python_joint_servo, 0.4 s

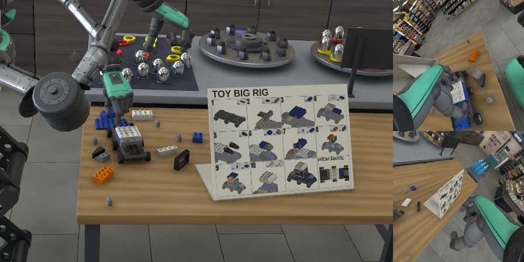R joints 79 39 -42 108 63 -101 35, 500 -130 416, 0 0 -100, 96 29 0, 36, tips 15 12 112, 15 82 114, 6 43 74, -10 40 66, -21 39 59. L joints 86 70 -110 120 93 -32 -30, 378 154 96, 1 -3 -100, -34 94 -3, 39, tips 15 -10 115, 15 -84 117, 6 -43 74, -10 -40 66, -21 -39 60. Torso joints 302. Base. Camera 344 -1588 969, 14 88 -46, 99 -12 8
right.servo_j([1.373, 0.682, -0.735, 1.887, 1.101, -1.763, 0.612])
right.gripper.move(0.036)
right.move_thumb(0.015, 0.012, 0.112)
right.move_index(0.015, 0.082, 0.114)
right.move_middle(0.006, 0.043, 0.074)
right.move_ring(-0.010, 0.040, 0.066)
right.move_little(-0.021, 0.039, 0.059)
left.servo_j([1.509, 1.228, -1.920, 2.095, 1.624, -0.562, -0.523])
left.gripper.move(0.039)
left.move_thumb(0.015, -0.010, 0.115)
left.move_index(0.015, -0.084, 0.117)
left.move_middle(0.006, -0.043, 0.074)
left.move_ring(-0.010, -0.040, 0.066)
left.move_little(-0.021, -0.039, 0.060)
torso.move(0.302)
base.move(0.000, 0.000, 0.000)

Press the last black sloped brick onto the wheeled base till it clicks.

right.servo_j([1.373, 0.680, -0.735, 1.887, 1.100, -1.763, 0.612])
right.gripper.move(0.037)
right.move_thumb(0.015, 0.011, 0.112)
right.move_index(0.015, 0.082, 0.113)
right.move_ring(-0.010, 0.041, 0.066)
left.servo_j([1.463, 1.131, -1.940, 2.236, 1.170, -0.572, 0.007])
left.move_thumb(0.014, -0.009, 0.115)
left.move_ring(-0.010, -0.040, 0.065)
